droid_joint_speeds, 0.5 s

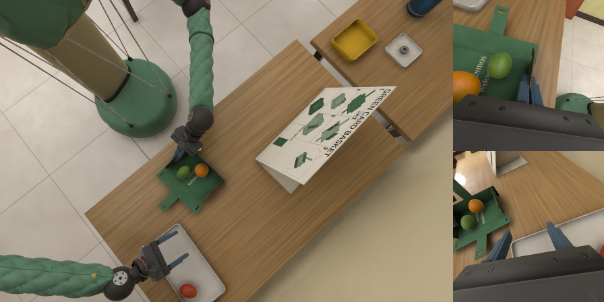R joints 44 69 -63 89 -55 40 -70, 801 -482 869, 42 67 -61, 85 -53 0, 72. L joints 33 13 -57 96 -111 68 -48, 621 -228 803, -17 -72 -67, -97 23 0, 1. Torso joints 755. Camera 847 -243 1759, -7 14 -99, 87 50 0

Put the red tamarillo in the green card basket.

[0.03, -0.12, 0.11, -0.50, 0.14, 0.09, -0.12, 0.29, 0.00, 0.00, 0.00, 0.00, 0.00, 0.00, 0.00, 1.00, 0.002]
